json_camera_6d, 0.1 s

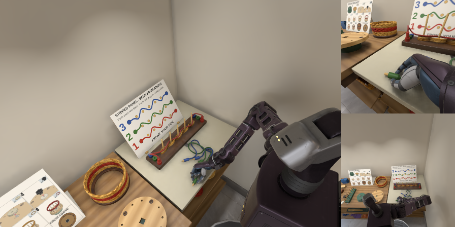R 127 338 942, -29 95 11, -84 -31 43, 5, tips 15 27 103, 14 52 103, 5 36 61, -8 34 54, -18 33 49. Base. Camera 908, -8 -73 -68
{"arm": {"position": [0.127, 0.338, 0.942], "rotation": [-0.448, -0.033, -0.893, -0.844, -0.314, 0.435], "gripper": 0.005, "thumb": [0.015, 0.027, 0.103], "index": [0.014, 0.052, 0.103], "middle": [0.005, 0.036, 0.061], "ring": [-0.008, 0.034, 0.054], "little": [-0.018, 0.033, 0.049]}, "base": [0.000, 0.000, 0.000]}

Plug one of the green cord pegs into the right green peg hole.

{"arm": {"position": [0.128, 0.338, 0.943], "rotation": [-0.447, -0.034, -0.894, -0.844, -0.314, 0.434], "gripper": 0.000, "thumb": [0.015, 0.046, 0.096], "index": [0.017, 0.034, 0.097], "middle": [0.005, 0.036, 0.058], "ring": [-0.008, 0.034, 0.053], "little": [-0.017, 0.033, 0.048]}, "base": [0.000, 0.000, 0.000]}
